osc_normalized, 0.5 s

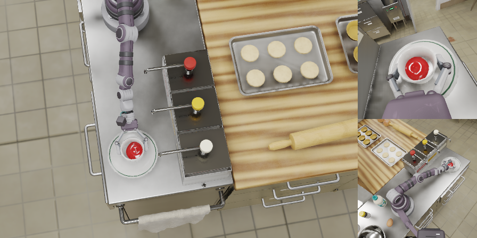R 519 49 37, 87 14 -48, 16 -99 0, 77. Camera 932 149 1717, -30 3 -95, -2 100 3

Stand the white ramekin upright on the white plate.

[-0.008, 0.001, 0.013, -0.005, -0.004, 0.005, -0.99]
